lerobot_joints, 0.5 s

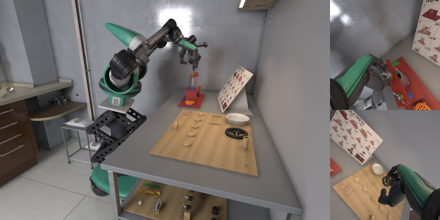R joints 151 66 -95 114 -86 90 -132, 471 -236 328, 6 0 -100, 100 1 6, 17, tips 17 24 106, 17 70 108, 6 43 74, -10 40 66, -21 39 59. L joints 154 24 -122 89 103 -105 120, 538 170 258, 1 0 -100, -30 -95 0, 20, tips 15 -29 124, 23 -65 125, 6 -64 124, -10 -40 59, -21 -40 54. Torso joints 163. Base. Camera 387 -1264 447, -5 94 -35, 100 5 0
{"right_j1.pos": 151.0, "right_j2.pos": 66.1, "right_j3.pos": -94.7, "right_j4.pos": 114.4, "right_j5.pos": -86.1, "right_j6.pos": 90.4, "right_j7.pos": -132.3, "right_grip.pos": 18, "right_thumb_x.pos": 16.7, "right_thumb_y.pos": 24.4, "right_thumb_z.pos": 106.2, "right_index_x.pos": 17.0, "right_index_y.pos": 69.6, "right_index_z.pos": 107.9, "right_middle_x.pos": 5.9, "right_middle_y.pos": 43.3, "right_middle_z.pos": 74.1, "right_ring_x.pos": -9.5, "right_ring_y.pos": 39.9, "right_ring_z.pos": 65.7, "right_little_x.pos": -21.0, "right_little_y.pos": 38.8, "right_little_z.pos": 59.4, "left_j1.pos": 153.7, "left_j2.pos": 23.7, "left_j3.pos": -122.4, "left_j4.pos": 89.2, "left_j5.pos": 103.1, "left_j6.pos": -105.4, "left_j7.pos": 119.7, "left_grip.pos": 21, "left_thumb_x.pos": 15.0, "left_thumb_y.pos": -28.9, "left_thumb_z.pos": 123.8, "left_index_x.pos": 23.3, "left_index_y.pos": -65.0, "left_index_z.pos": 124.7, "left_middle_x.pos": 5.6, "left_middle_y.pos": -63.6, "left_middle_z.pos": 124.1, "left_ring_x.pos": -9.5, "left_ring_y.pos": -40.0, "left_ring_z.pos": 59.1, "left_little_x.pos": -21.0, "left_little_y.pos": -39.8, "left_little_z.pos": 53.7, "t1.pos": 162.5, "forward.pos": 0.0, "left.pos": 0.0, "turn_left.pos": 0.0}

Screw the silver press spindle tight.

{"right_j1.pos": 151.1, "right_j2.pos": 66.0, "right_j3.pos": -94.6, "right_j4.pos": 114.3, "right_j5.pos": -86.1, "right_j6.pos": 90.5, "right_j7.pos": -132.3, "right_grip.pos": 18, "right_thumb_x.pos": 16.6, "right_thumb_y.pos": 24.4, "right_thumb_z.pos": 106.1, "right_index_x.pos": 17.0, "right_index_y.pos": 68.8, "right_index_z.pos": 107.8, "right_middle_x.pos": 5.7, "right_middle_y.pos": 43.3, "right_middle_z.pos": 74.0, "right_ring_x.pos": -9.5, "right_ring_y.pos": 39.9, "right_ring_z.pos": 65.7, "right_little_x.pos": -20.8, "right_little_y.pos": 38.8, "right_little_z.pos": 59.4, "left_j1.pos": 149.1, "left_j2.pos": 50.0, "left_j3.pos": -109.1, "left_j4.pos": 108.2, "left_j5.pos": 89.8, "left_j6.pos": -79.4, "left_j7.pos": 61.6, "left_grip.pos": 6, "left_thumb_x.pos": 17.1, "left_thumb_y.pos": -47.7, "left_thumb_z.pos": 117.8, "left_index_x.pos": 22.4, "left_index_y.pos": -57.8, "left_index_z.pos": 122.7, "left_middle_x.pos": 5.4, "left_middle_y.pos": -57.6, "left_middle_z.pos": 122.1, "left_ring_x.pos": -10.4, "left_ring_y.pos": -41.7, "left_ring_z.pos": 56.8, "left_little_x.pos": -21.1, "left_little_y.pos": -40.9, "left_little_z.pos": 51.6, "t1.pos": 161.8, "forward.pos": 0.0, "left.pos": 0.0, "turn_left.pos": 0.0}
